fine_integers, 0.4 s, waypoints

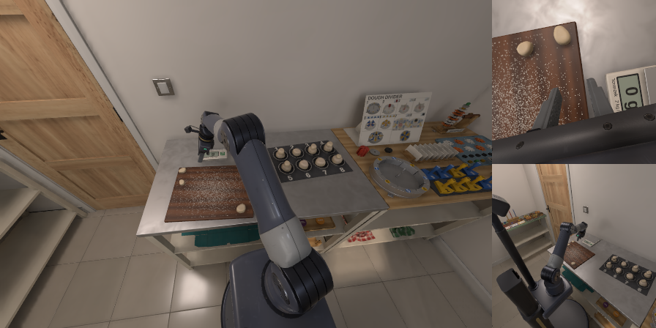R 642 269 102, -1 39 -92, 100 1 0, 39. Base. Head -10 48. Camera 19 140 707, 66 -12 -74, -18 -98 0
64236,26892,10204,-19863,-20157,-3989,3880,0,0,0,-1761,8392

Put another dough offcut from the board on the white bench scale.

63582,37453,8643,-16344,-22731,-3220,3880,-3,-2,1,-1756,8389
